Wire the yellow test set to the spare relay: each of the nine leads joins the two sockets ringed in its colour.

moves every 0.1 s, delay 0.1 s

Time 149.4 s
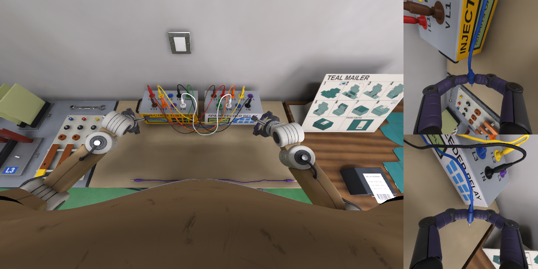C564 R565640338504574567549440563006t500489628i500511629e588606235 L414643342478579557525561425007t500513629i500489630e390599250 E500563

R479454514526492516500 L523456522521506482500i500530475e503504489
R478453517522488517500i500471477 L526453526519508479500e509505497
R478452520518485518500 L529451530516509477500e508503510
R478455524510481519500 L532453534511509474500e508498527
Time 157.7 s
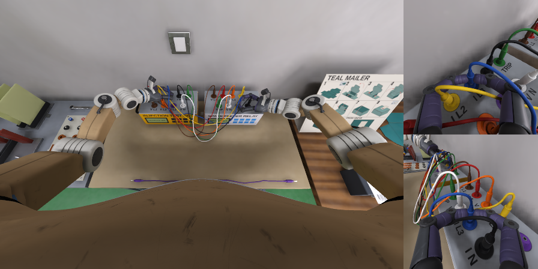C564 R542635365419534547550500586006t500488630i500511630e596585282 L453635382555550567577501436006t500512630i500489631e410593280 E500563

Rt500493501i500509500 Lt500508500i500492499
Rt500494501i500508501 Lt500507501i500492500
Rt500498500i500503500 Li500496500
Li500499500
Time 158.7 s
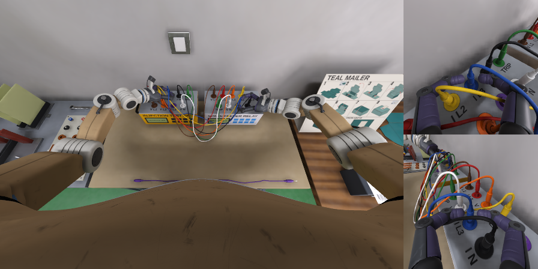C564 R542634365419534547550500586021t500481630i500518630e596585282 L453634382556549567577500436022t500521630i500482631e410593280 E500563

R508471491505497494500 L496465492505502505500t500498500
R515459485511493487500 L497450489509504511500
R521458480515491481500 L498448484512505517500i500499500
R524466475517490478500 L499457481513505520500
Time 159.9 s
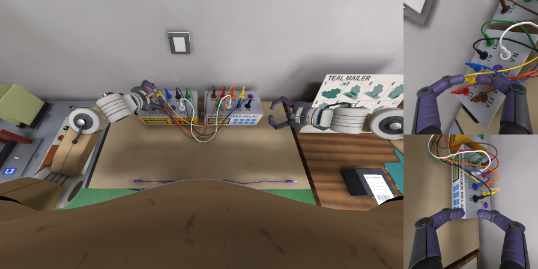C564 R569620334453566559506435576021t500481630i500518630e629572244 L448614354524558578545564438018t500516625i500481631e396600258 E500563

R524529454499510478500e504491468 L484535446487498520500t500503506
R523530454496511479500 L482535444485498519500t500503506
R521529453493511480500 L481533441483499517500
R519528454491511482500 L482531440481499515500
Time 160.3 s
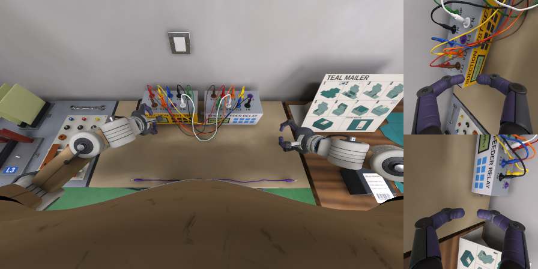C564 R579631318481575563494435575021t500481630i500518630e632567231 L443625335506572570529566430019t500518628i500481631e387597253 E500563

R516525457489510484500 L483528444481500512500
R513523463489509487500 L484525452482500510500
R510519472489508489500 L485523459484501509500
R508519474488508490500e491514502 L484522461484501508500
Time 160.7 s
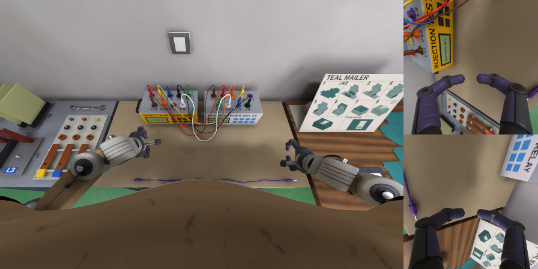C564 R589643299510585552491448585021t500481630i500518630e625574219 L435638310490587548516549414020t500519630i500481631e393602237 E500563

R509519472486508489500e505503525 L483522459482502508500
R512520470484508488500e503505525 L483523457481502508500
R514522470481508487500e485521507 L482526454478504508500
R511524469477509488500e470535495 L480529453476505507500
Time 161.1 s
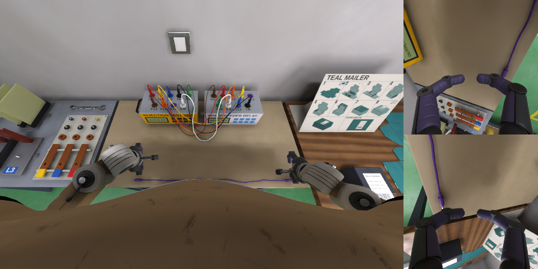C564 R594652287528590533494467594021t500481630i500518630e624578224 L428648293481594527509529405020t500518630i500481631e396603227 E500563

R506521475478507490500e468535497 L484528462480504505500
R503516483482505492500 L488524473486503503500
R502509493489503495500 L494515487493501502500
R501504497 L498509494
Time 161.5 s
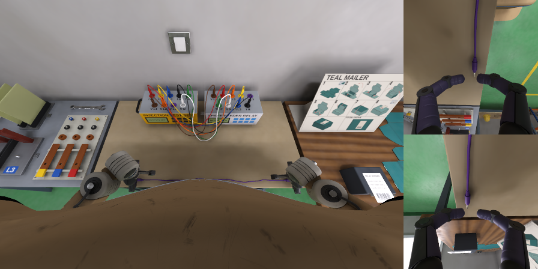C564 R598660276543590504500496600021t500481630i500518630e613590224 L422659277474597501502502400020t500518630i500481631e401603219 E500563

R500501499
hold
hold
L499499500
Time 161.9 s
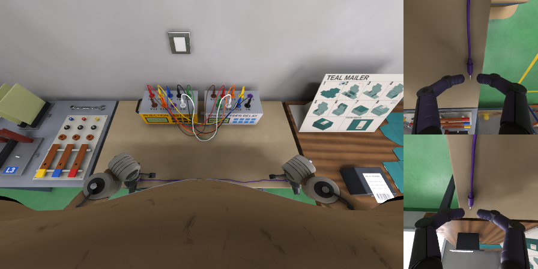C564 R598662275545589499502500600021t500481630i500518630e611592224 L421662275473596499502499400020t500518630i500481631e401603219 E500563

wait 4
L500499500
R499499500 L500500500
L500500500
hold
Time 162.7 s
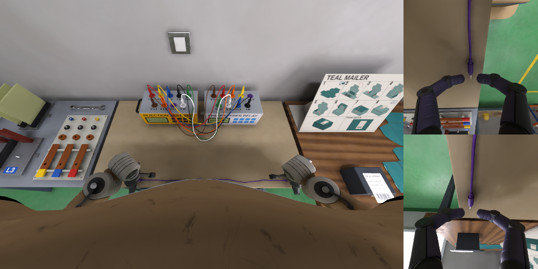C564 R598662275545589499502500600021t500481630i500518630e611592224 L421662276474596499502500400020t500518630i500481631e401603219 E500563

R500499500
hold
R500500499 L500500500500501500500
R500503499 L500503500500502501500
R500508499 L499508499500502502500
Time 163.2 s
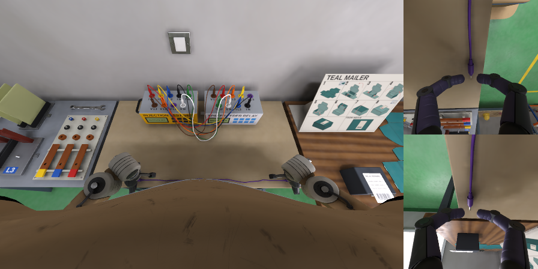C564 R598662275545589499502500600021t500481630i500518630e611592224 L421662276473596499501500400020t500518630i500481631e401603219 E500563

R499514500 L499515499
R499516500500499500500 L499516499501501501500
R500513500 L500513499
R500508499 L499509499
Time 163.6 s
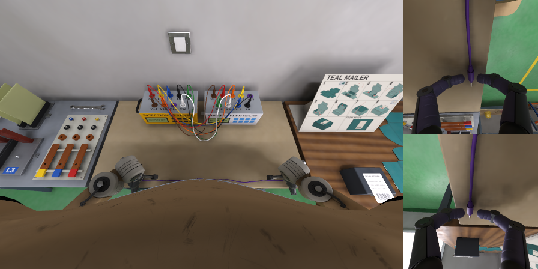C564 R598668275545589499501500600021t500481630i500518630e610593225 L421668276471596500499500400020t500518630i500481631e398602222 E500563

R499504499 L500505499
hold
hold
hold
Rt500504500i500495500 Lt500495500i500505500
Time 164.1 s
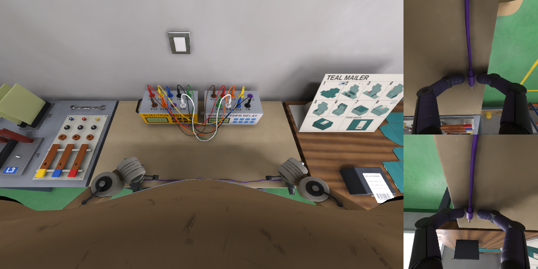C564 R598670275545589499501500600020t500481630i500518630e609594225 L421670276471596501499500400020t500518630i500482631e397602223 E500563

R500500499
Rt500504500 Lt500495500i500505500
Rt500503500i500495500 Lt500497500i500505500
Lt500502500i500505500
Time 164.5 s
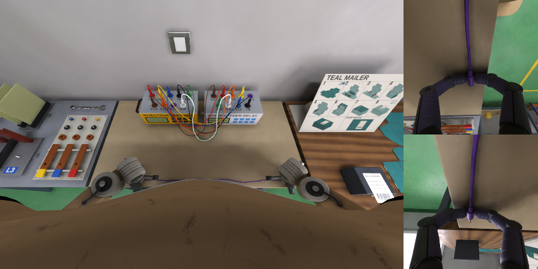C564 R598670275545589499501500600012t500485630i500514630e609594225 L421670276471596501499500400011t500513630i500486630e397602223 E500563

Rt500503501i500496501 Lt500496497i500510495
R500500500t500504497i500491495 Lt500488491i500520486
Rt500512492i500480486 Lt500480486i500526478
Rt500518486i500472476 Lt500484489i500522483
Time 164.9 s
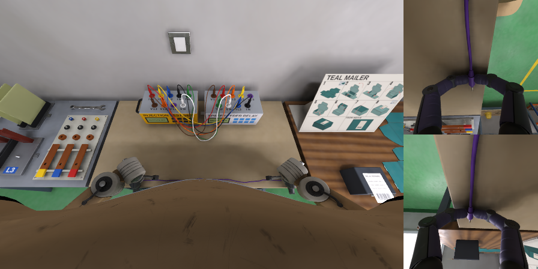C564 R598670275545589499501500600008t500487629i500511630e609594225 L421671276471596500499500400006t500513628i500490629e397602223 E500563

Rt500516488i500475480 Lt500487493i500519488
Rt500518488i500473479 Lt500491495i500515492
Rt500519487i500471478 Lt500492496i500513493
hold
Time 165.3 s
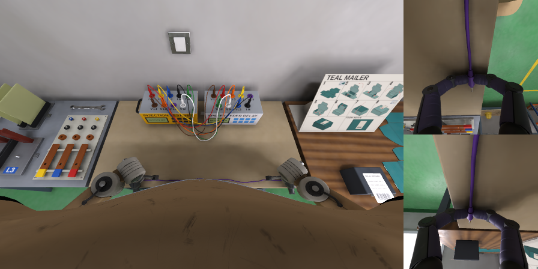C564 R598670275545589499501500600007t500488629i500511629e609594225 L421670276471596500499500400006t500512629i500489629e397602223 E500563

Ri500471477
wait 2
R500499500 L500498500
R499496500501500500500 L501496500
R497490502505501501500t500518488i500473479 L504490503503498498500
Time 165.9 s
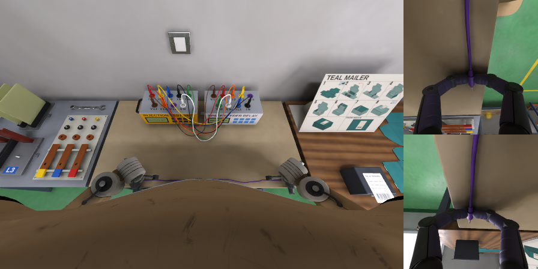C564 R598670275545589500501500600007t500488629i500511630e609594225 L421670276471596500499500400006t500512629i500489630e397602223 E500563

R496484506510503504500t500514490i500477483 L507483508508495495500
R493478516517504507500t500511493i500481488 L512474518514492492500
R491473526524505510500t500508495i500485491 L516469528519490489500
R489472535526504512500 L518467537522490486500
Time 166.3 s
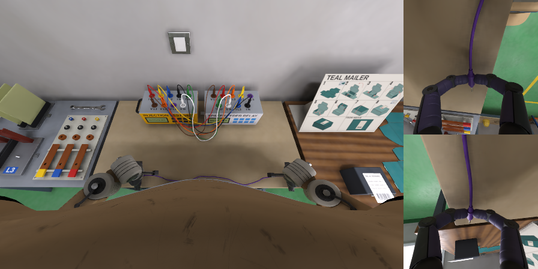C564 R596663281539591514506483598007t500488629i500511630e614590225 L425662281479597512508514401006t500512629i500489630e396601222 E500563

R487473540526503513500t500510494i500483489e532467532 L519468542522491485500t500489493i500517489
R487474543525502514500t500512492i500480486e529465543 L520467545521492485500t500486491i500521486
R489474547525501515500t500514490i500477483e519474532 L522465549522493484500t500484490i500523483
R486475550524499516500t500516488i500475480e509486515 L522464551522495483500t500483489i500526481
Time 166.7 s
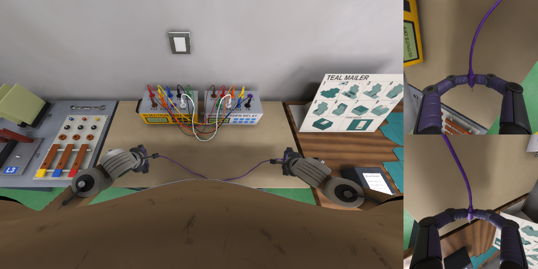C564 R590653298524586545516451585007t500487629i500511630e626577236 L434649300495592539526539412006t500512629i500489630e392600226 E500563

R484474552523497516500t500514490i500477483 L521464550521497483500t500482487i500528478e479489535
R484474554521496517500t500516489i500475481 L520463550520499482500e490494526
R484475556519495518500t500518487i500472477 L519462551519500482500t500482487e501500518
R483476559516494519500t500519486i500471476 L519461551517502480500e506503518
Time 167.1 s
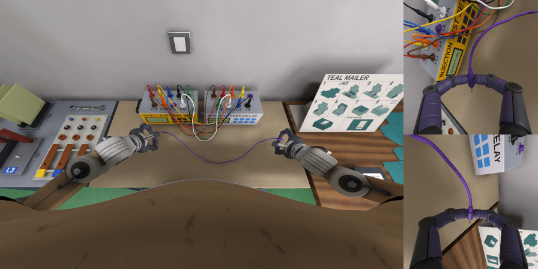C564 R584642321503571570528432568007t500488629i500511630e629572242 L443634322513576564541554427005t500512629i500489630e385597239 E500563

R482476560513492520500 L518460551515503480500e503499525
R481476560510491522500 L516461549512505479500e499495530
R480476560507491523500 L515461548510507478500e499493533
R479477560502491525500 L512464545506509476500
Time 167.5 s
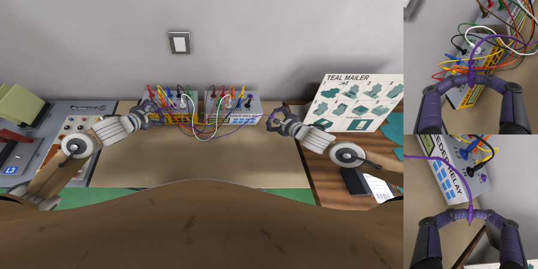C564 R576634343481557580540430559006t500488629i500510630e628572249 L451620340532558575552555435005t500511629i500489630e387598248 E500563

R478478561497491527500 L511466543502510474500
R480481556492492527500 L508474537498510474500
R480484551488494527500 L507483531495510475500
R482489541485496526500 L504498523492509477500
